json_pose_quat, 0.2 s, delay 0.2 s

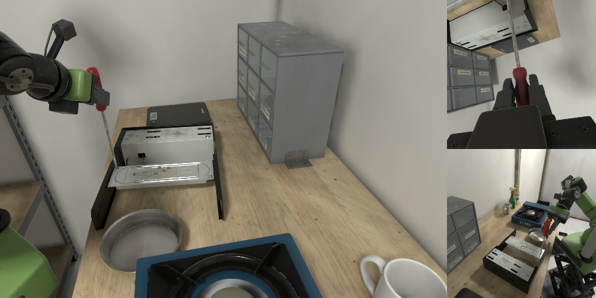R 23 407 1104, -36 75 -56, -90 -43 0, 24. Camera 563 84 1335, -48 69 -54, 83 56 -2
{"arm": {"position": [0.023, 0.407, 1.104], "rotation": [0.250, -0.746, 0.473, 0.397], "gripper": 0.024}}

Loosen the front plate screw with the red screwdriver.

{"arm": {"position": [0.021, 0.410, 1.105], "rotation": [0.250, -0.746, 0.472, 0.397], "gripper": 0.000}}
